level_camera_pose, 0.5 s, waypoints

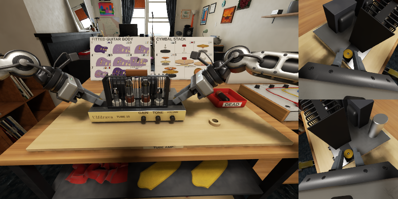R 105 221 392, -67 71 22, 31 1 95, 30. L -189 222 383, 58 71 40, 57 0 -82, 29. Base. Head 3 30. Camera 310, 0 50 87, 100 0 0
R526555348433571522531501595030 L453556346558571540557500418029 B500500500 E500500

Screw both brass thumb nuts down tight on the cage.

R526555348433571522531500595000 L453556346558571540557500417000 E499500
